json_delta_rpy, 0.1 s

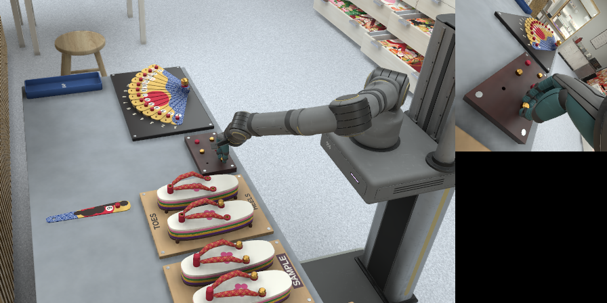R 461 -167 19, 0 -2 -100, 1 -100 2, 10, tips 12 26 105, 20 49 106, 5 49 106. Base. Camera 884 1031 984, -28 -75 -60, -95 31 5

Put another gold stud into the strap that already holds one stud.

{"arm": {"position": {"x": 0.4, "y": 0.7, "z": 5.8}, "grip": 0.00}}
